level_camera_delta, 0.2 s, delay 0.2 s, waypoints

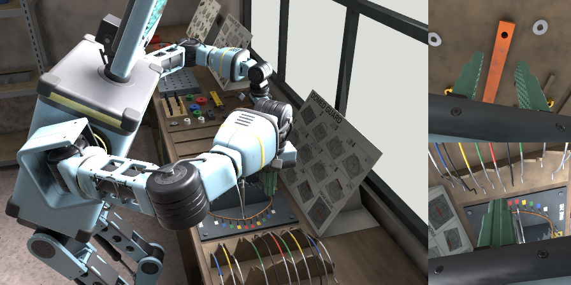R 112 654 839, 0 100 0, -97 0 -24, 0. L 142 796 1441, 0 100 0, -23 0 97, 40. Base. Camera 868, -2 52 85, 100 4 0

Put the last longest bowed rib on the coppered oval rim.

R501500493500500499500 L501499500500501500500 B500500500
